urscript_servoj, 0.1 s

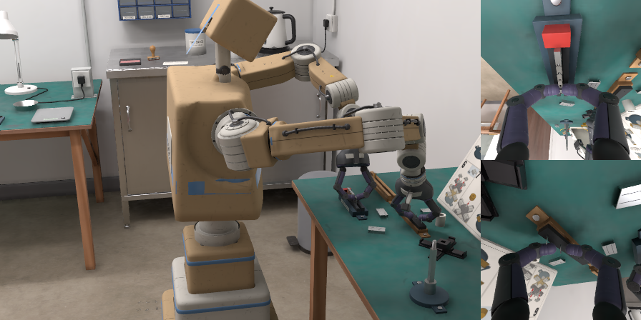R joints 109 32 -115 95 -49 5 16, 503 -174 23, 27 31 -91, -76 65 0, 13, tips 0 -15 130, 0 15 131. L joints 107 4 -109 91 -45 15 2, 384 -46 28, -4 -44 -90, 100 -2 -3, 0, tips 0 9 129, 0 -8 130. Torso joints 385. Base. Camera -156 -1520 729, 14 93 -35, 99 -16 -2
servoj([1.9025, 0.5624, -2.0028, 1.6602, -0.8489, 0.0954, 0.2720]) # right
rq_move(229) # right
set_thumb([0.000, -0.015, 0.130]) # right
set_index([0.000, 0.015, 0.131]) # right
servoj([1.8605, 0.0710, -1.8956, 1.5835, -0.7934, 0.2621, 0.0435]) # left
rq_move(255) # left
set_thumb([0.000, 0.009, 0.129]) # left
set_index([0.000, -0.008, 0.130]) # left
set_torso([0.385])
set_base([0.000, 0.000, 0.0000])

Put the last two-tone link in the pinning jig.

set_thumb([0.000, -0.015, 0.131]) # right
servoj([1.8602, 0.0831, -1.8968, 1.5937, -0.7928, 0.2589, 0.0396]) # left
rq_move(254) # left
set_thumb([0.000, -0.002, 0.122]) # left
set_index([0.000, 0.009, 0.118]) # left
set_base([0.000, 0.000, 0.0001])
